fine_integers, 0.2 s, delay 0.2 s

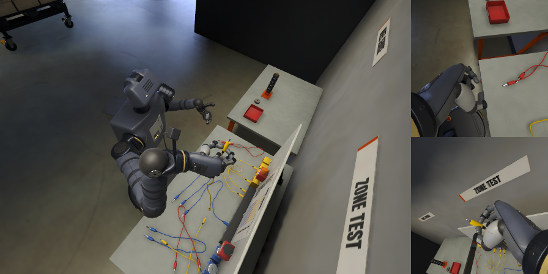R 512 -249 821, 35 89 -31, 93 -36 1, 1, tips 19 34 106, 18 56 108, 6 45 63, -10 43 56, -22 42 51. L 362 375 139, 45 -43 -78, -9 -89 44, 14, tips 17 -26 106, 17 -67 108, 7 -44 74, -10 -40 66, -21 -39 60. Base. Camera 489 -573 1311, -8 57 -82, 95 30 11
51154,-24922,82143,-17435,-11961,-12768,137,1856,3425,10610,1848,5634,10815,649,4490,6291,-1046,4286,5586,-2193,4164,5110,36195,37489,13906,25994,237,6448,1394,1676,-2648,10643,1718,-6732,10778,666,-4352,7373,-980,-4014,6580,-2106,-3883,5996,0,0,0

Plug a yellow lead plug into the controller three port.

53404,-18441,77620,-17624,-12464,-12184,0,1915,3935,10340,1976,4988,10453,649,4468,6356,-1061,4258,5585,-2148,4161,5103,36192,37495,13901,25989,235,6451,1388,1676,-2642,10643,1711,-6722,10780,666,-4354,7385,-986,-4028,6530,-2079,-3874,5990,0,0,-1
